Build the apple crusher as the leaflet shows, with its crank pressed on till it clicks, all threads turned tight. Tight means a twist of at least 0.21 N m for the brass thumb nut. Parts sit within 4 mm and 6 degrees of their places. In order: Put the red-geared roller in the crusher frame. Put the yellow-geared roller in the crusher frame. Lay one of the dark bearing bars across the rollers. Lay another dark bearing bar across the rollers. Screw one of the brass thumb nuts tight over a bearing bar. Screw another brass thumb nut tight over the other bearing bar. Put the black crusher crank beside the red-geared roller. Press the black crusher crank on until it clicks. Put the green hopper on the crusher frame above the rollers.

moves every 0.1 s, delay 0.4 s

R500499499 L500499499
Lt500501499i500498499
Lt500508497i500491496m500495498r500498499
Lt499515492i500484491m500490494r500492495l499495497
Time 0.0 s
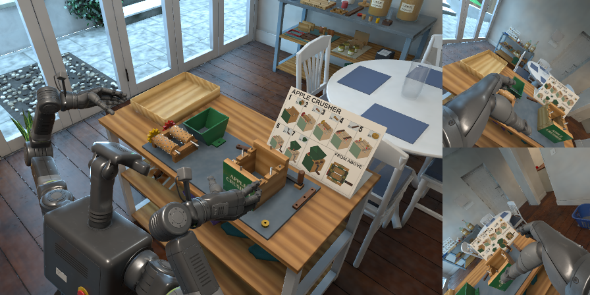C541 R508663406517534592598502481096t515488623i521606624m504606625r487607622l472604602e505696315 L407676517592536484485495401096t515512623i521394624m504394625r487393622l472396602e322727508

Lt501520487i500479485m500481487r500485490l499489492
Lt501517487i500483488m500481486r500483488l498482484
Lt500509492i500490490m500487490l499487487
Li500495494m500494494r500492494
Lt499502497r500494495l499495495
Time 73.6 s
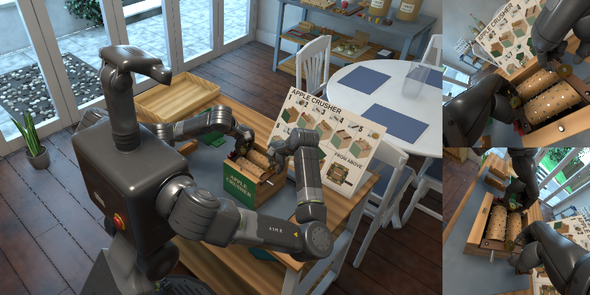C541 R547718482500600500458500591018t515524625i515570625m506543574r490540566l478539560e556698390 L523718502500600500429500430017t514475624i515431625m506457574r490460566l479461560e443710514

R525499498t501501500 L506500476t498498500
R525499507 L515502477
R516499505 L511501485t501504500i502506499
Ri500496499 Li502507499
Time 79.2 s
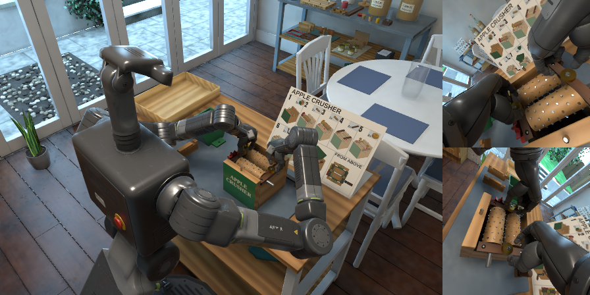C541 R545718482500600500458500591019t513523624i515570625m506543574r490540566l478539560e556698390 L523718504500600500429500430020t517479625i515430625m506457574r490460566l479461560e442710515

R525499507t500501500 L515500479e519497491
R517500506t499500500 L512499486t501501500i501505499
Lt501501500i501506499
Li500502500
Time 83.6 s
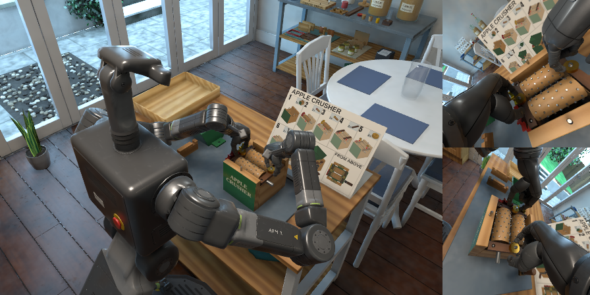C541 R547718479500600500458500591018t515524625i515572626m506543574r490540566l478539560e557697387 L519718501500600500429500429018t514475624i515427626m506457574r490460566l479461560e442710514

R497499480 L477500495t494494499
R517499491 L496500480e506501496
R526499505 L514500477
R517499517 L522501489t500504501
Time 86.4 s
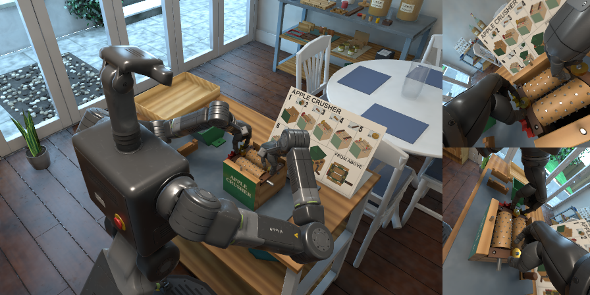C541 R541718477501600500458500591018t515523625i515569625m506543574r490540566l478539560e557699384 L516718506501600500429500430017t518475624i515429626m506457574r490460566l479461560e437710517

R474498501 L492498523t501501500
R476498487 L477499517
R489499479 L473500502
R508500485 L485502487t494495499
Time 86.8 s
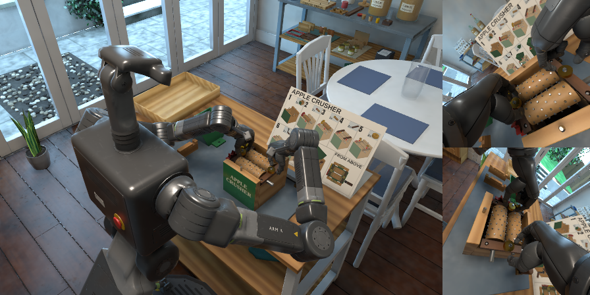C541 R547718482500600500458500591018t515524625i515570625m506543574r490540566l478539560e557698390 L523718502500600500429500430017t514475624i515430625m506457574r490460566l479461560e443709515

R524499498 L506500477t499498500
R522499512 L519501482i500503500
R509499520 L522499498t500502501
R489500515 L511499514i500503500e502492506
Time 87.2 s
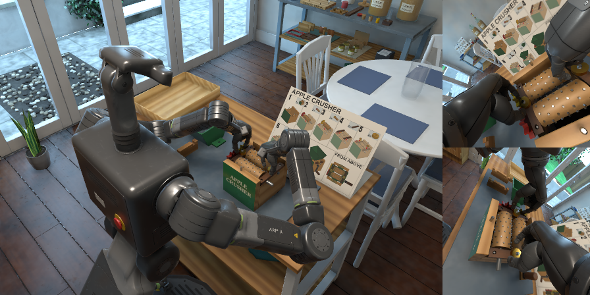C541 R541718477501600500458500591018t515523625i515570625m506543574r490540566l478539560e557699384 L516718506501600500429500430017t516475624i515429625m506457574r490460566l479461560e437711516

R474499502 L491498523t501501500
R475498487 L478499517
R488499479 L474500502t496496499
R508499485 L486501487t494495499
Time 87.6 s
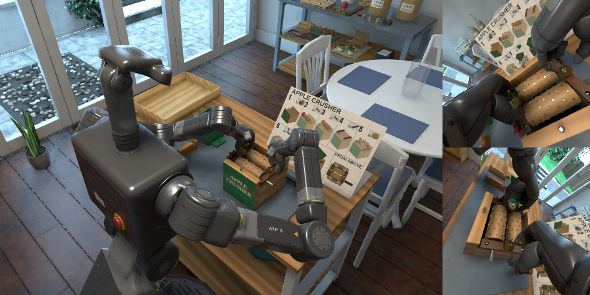C541 R547718482500600500458500591018t515524625i515570625m506543574r490540566l478539560e557698390 L523718502500600500429500430017t514476624i515431625m506457574r490460566l479461560e443709515

R525499498 L505500478t498498500
R522499512 L519500483
R509500520 L523500497t501500500
R489500515 L511499514
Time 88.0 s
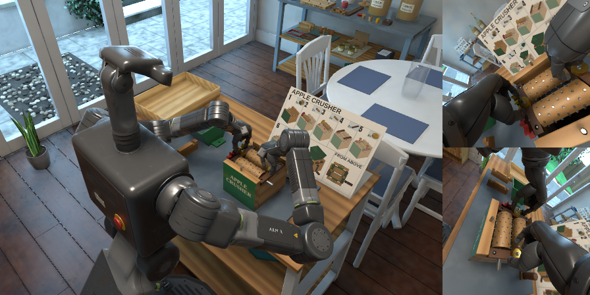C541 R541718477501600500458500591018t515523625i515570625m506543574r490540566l478539560e557699384 L516718506500600500429500430018t516477624i515430626m506457574r490460566l479461560e437711517

R474499502 L491499523
R475498487 L477499517
R488499479 L474500502t494497500
R508499485 L486501487t493496500
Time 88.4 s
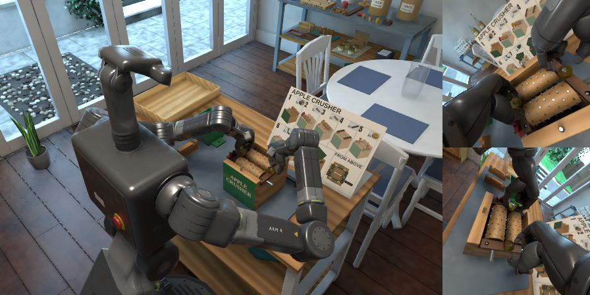C541 R547719482500600500458500591018t515524625i515570625m506543574r490540566l478539560e557698390 L523718502500600500429500430017t514476624i515431625m506457574r490460566l479461560e443709515

R524499499 L506501477t496499500
R523500512 L519500483t498501500
R510500520 L523500498t501501500e516492497
R490500515 L512499514i501505499
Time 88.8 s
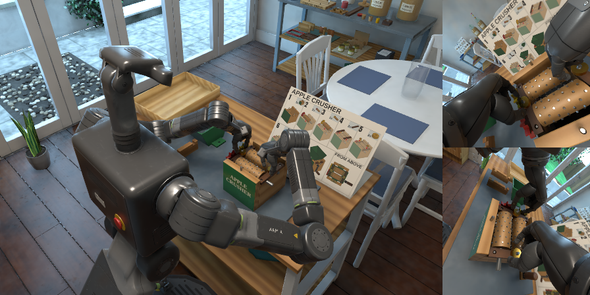C541 R541718477501600500458500591018t515523625i515570625m506543574r490540566l478539560e557699384 L516718506501600500429500430016t517475624i515431626m506457574r490460566l479461560e438711516

R474498502 L492499523i500501500
R477498491 L482499516
R495499491 L487500500t494496499i500499500
R508500496t503504499 L496500491t494494499
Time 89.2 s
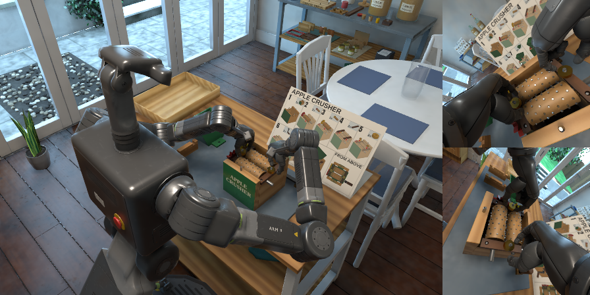C541 R547719482500600500458500591018t515524625i515570625m506543574r490540566l478539560e556698390 L523718502500600500429500430017t514476624i515431625m506457574r490460566l479461560e443709515

R509500498t501501500 L501500491
Lt500499500
hold
Lt501501500
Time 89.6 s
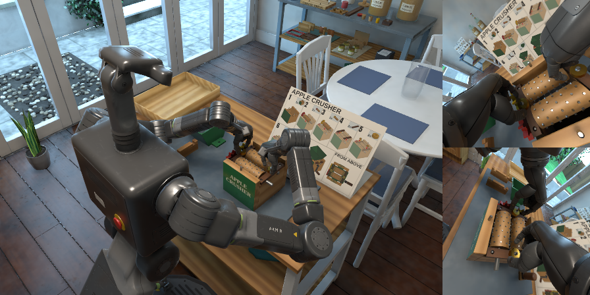C541 R542718479501600500458500591018t515523625i515570625m506543574r490540566l478539560e556699387 L519718505500600500429500430019t515477624i515431625m506457574r490460566l479461560e440710516

hold
hold
hold
R499499500500497500500 L499499500500498500500
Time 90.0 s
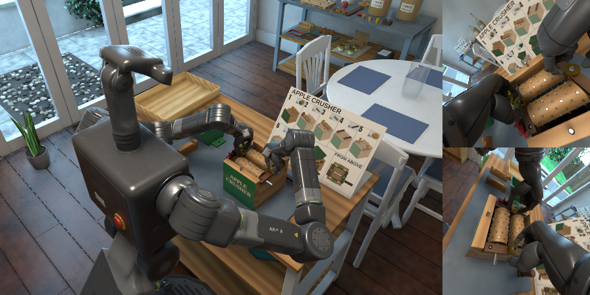C541 R544719479500600500458500591017t516524625i515570625m506543574r490540566l478539560e557698387 L520718504500600500429500430017t514476624i515430625m506457574r490460566l479461560e440710516

R499498500500494500500 L498499500500496500500
R499498500500489500500 L498498500500493500500
R498499500500485500500 L498499500500490500500
R498500500501482500500 L498499500500489500500
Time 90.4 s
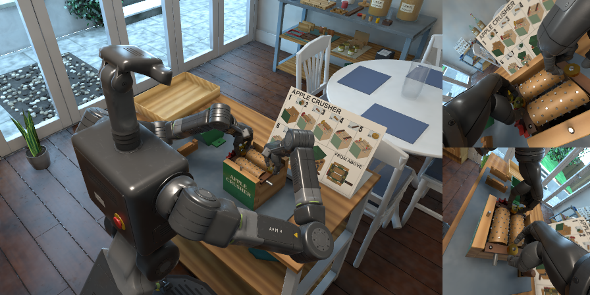C541 R544719479500600500457500590017t516524625i515570625m506543574r490540566l478539560e557698387 L520718504500600500429500429018t515476624i515430625m506457574r490460566l479461560e440710516

R499499500501480500500 L498500500500490500500
R499499500500480500500 L498501500500493500500
R498499500500480500500 L498502500500496500500
R498499500500481500500
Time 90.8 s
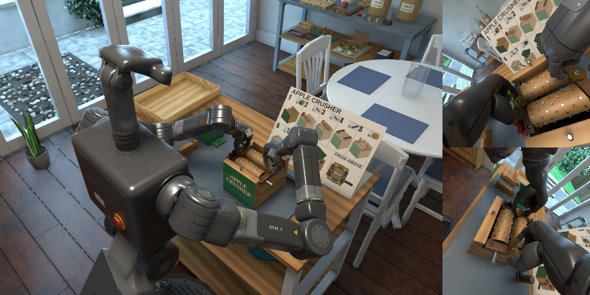C541 R544719479500600500441500580017t516524625i515570625m506543574r490540566l478539560e557698390 L519718504500600500439500421018t515476624i515430625m506457574r490460566l479461560e442710514

R499499499500484500500 L498500500500499500500
R499501499499488500500
R499502500500493500500
R498501500500497500500
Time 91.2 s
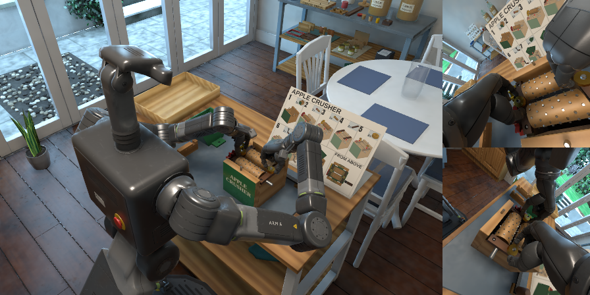C541 R544719479500600501421499561017t516524625i515570625m506543574r490540566l478539560e557696395 L519719504500600500444500417018t515476624i515430625m506457574r490460566l479461560e443711513

hold
hold
L499499500
hold
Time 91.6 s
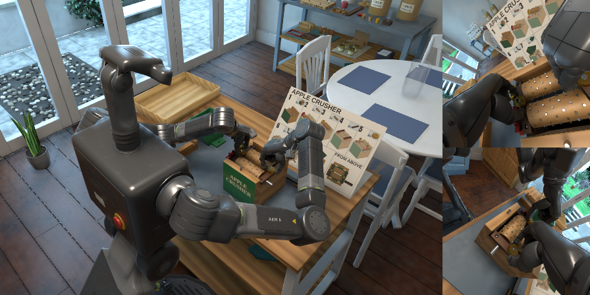C541 R544719479499600501414499551017t516524625i515570625m506543574r490540566l478539560e556695398 L519719504500600500445500417018t515476624i515430625m506457574r490460566l479461560e443711513

Rt500505500i500496500 Lt500496500i499504500
hold
Rt500505500i500495500 Lt500496500i500505500
Rt499500500i500495500 Lt500496500i501505500
Rt500502500i500499500 Lt500499500i500501500
R499500500t500510498i501492498m500500499r500500499l501500499 Lt501494499i501508498m500500499r500500499l500500499
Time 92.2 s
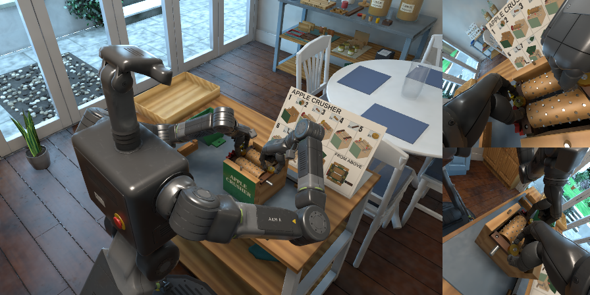C541 R544719479499600500414499551014t516526625i515567625m506543574r490540566l478539560e556695398 L519719504500600500445500417014t515474624i515433625m506457574r490460566l479461560e443711513

Rt501519494i502485495m500500497r500500497l501500497 Lt501486496i502516495m500500497r500500497l501500497
Rt502524492i503480493 Lt502480493i503521492
Rm500500497r500500497l501500497 Lm500500497r500500497l501499497
Ri503479493m500500497r500500497l501500497 Lt502479494i504521493m500500497r500500497l501500497
Rt501522493m500500497 Lm500500497
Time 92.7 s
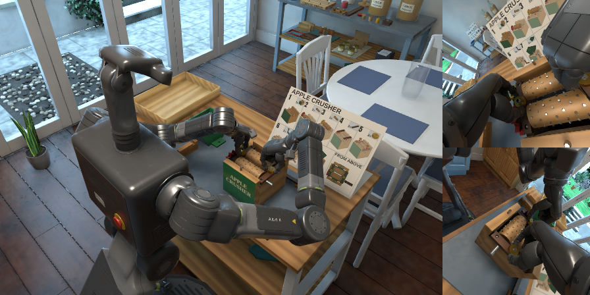C541 R544720479499600500414499551011t516528625i515565625m506543573r490540565l479539559e556695398 L519719504500600500445500417010t515472624i515435625m506457573r490460565l479461559e443711513

Rt500519494i503482494m500500497r500500497l500500498 Lm500500497r500500497l500500498
Rt499513497i502489497m500500497l500500498 Lm500500497r499500497l500500498
Rt499511497i501491497m500500497r500501497l500501498 L500499499500502500500
Rm500500497l500501498 L500499499500511500500t501480493m500500497r500499497l500499498
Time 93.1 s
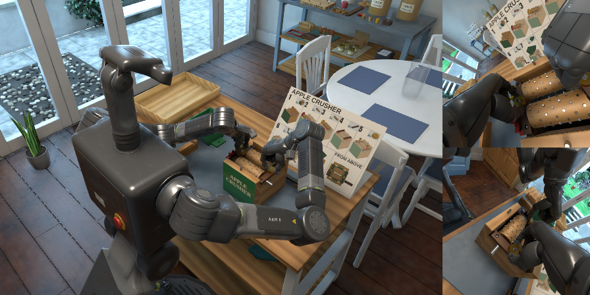C541 R544720479499600500414499551010t516529624i515565625m506543569r490540561l479539555e556695398 L519719504500600500445500417010t515471624i516436625m506457569r491460561l480461555e443711513

Rm500500497r500501498 L499499500500521500500
Rt500512497i502489498m500501498r500501498l500501499 L499499500500526499500
L499499499500527499500t501480493m500499498r499499499l500499499e480495515
Rt500515496i502487497m500501499r499501499l500501499 L499499499500527500500
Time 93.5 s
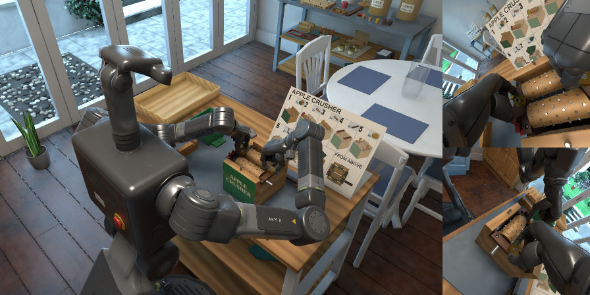C541 R544720479499600500414499551011t516528625i515565625m507543565r490541558l479540552e556695398 L519719504500600500441500420009t516471624i516435626m506457566r490460558l479460553e442711513

Rt500517495i502485495m500501499r499502499 L500499499500526500500
Rt500519494i502483494 L500499499500524499500t498481493i503522492m500499500r500498499
Rt500521493i503482493l500501500 L500499498499521499500
Rt501524492i504480493 L500499498499518500500
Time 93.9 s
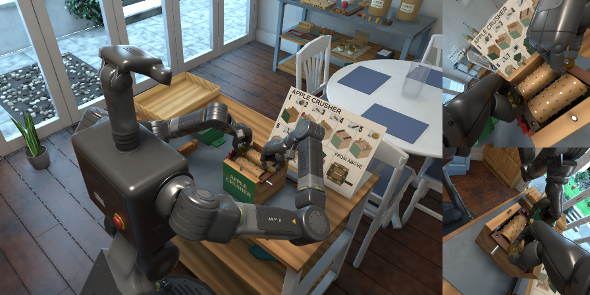C541 R544720479499600500414499551012t516528625i515565626m507544563r490542556l478541551e556695398 L519719505500600500416500446010t518470624i516435626m506456563r490458556l478459551e435709519

L500499498500514500500t495481493
Rt500523492 L500499497500509500500
Lt492481494
hold
